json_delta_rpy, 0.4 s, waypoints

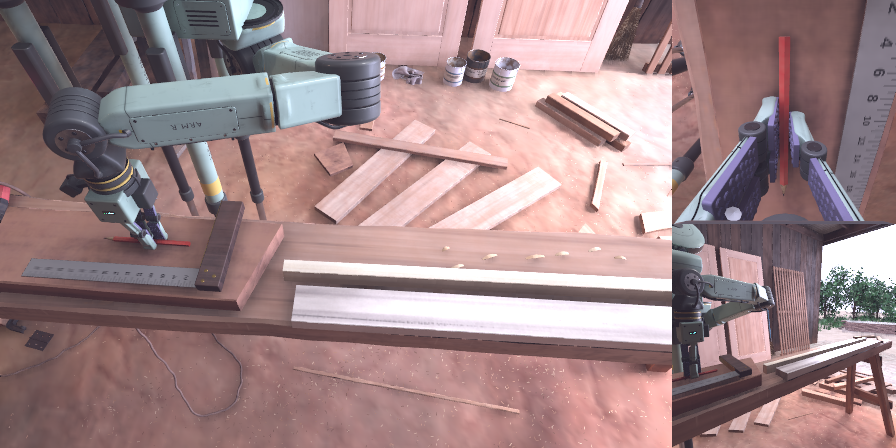R 102 -407 61, 0 2 -100, -2 -100 -2, 8. Camera 455 -812 646, -5 61 -79, 100 7 0

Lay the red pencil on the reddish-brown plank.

{"arm": {"grip": 0.18}}
